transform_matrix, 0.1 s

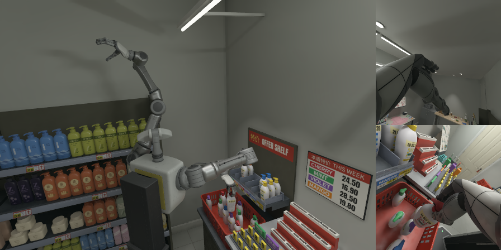R 500 -287 962, -8 -5 -100, -57 -82 8, 18, tips 16 33 134, 25 67 135, 7 68 135, -11 46 60. L 61 357 2043, -63 76 -17, 57 30 -77, 104, tips 9 10 133, 25 -112 135, 6 -113 135, -11 -113 131. Base. Camera -729 -760 1855, 81 54 -25, 54 -84 -7
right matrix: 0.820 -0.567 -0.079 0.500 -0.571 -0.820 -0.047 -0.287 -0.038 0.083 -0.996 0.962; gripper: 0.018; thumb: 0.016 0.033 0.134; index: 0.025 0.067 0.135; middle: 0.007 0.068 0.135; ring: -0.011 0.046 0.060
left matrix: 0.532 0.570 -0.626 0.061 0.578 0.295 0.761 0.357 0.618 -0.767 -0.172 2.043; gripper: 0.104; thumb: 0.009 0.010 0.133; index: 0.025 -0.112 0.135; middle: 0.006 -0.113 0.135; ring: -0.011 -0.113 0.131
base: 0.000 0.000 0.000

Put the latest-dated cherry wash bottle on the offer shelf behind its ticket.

right matrix: 0.947 -0.321 -0.032 0.549 -0.322 -0.945 -0.061 -0.287 -0.011 0.068 -0.998 1.005; gripper: 0.003; thumb: 0.017 0.055 0.126; index: 0.023 0.054 0.131; middle: 0.006 0.057 0.130; ring: -0.011 0.046 0.061
left matrix: 0.532 0.570 -0.626 0.060 0.579 0.294 0.760 0.357 0.618 -0.767 -0.174 2.043
base: 0.000 0.000 0.001
